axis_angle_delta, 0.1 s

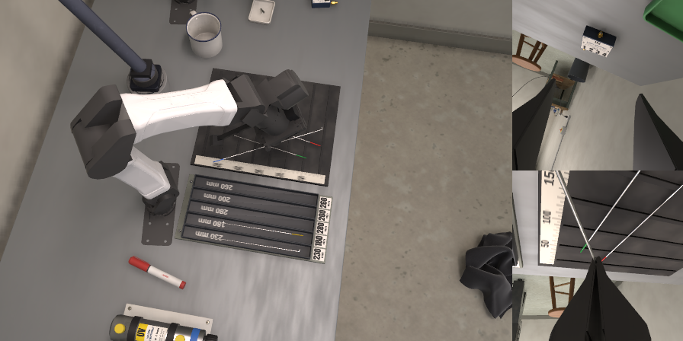R 318 -173 73, 41 14 -90, -36 93 -2, 0. L 301 296 123, 72 -2 -70, -12 98 -15, 75. Camera 302 -595 1032, -2 35 -94, 100 4 -1

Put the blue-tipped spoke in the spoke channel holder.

right position: -0.9 -4.1 -0.3; rotation: 0.04 -0.06 -1.00 13.6; gripper: 0.0
left position: 0.0 0.0 0.0
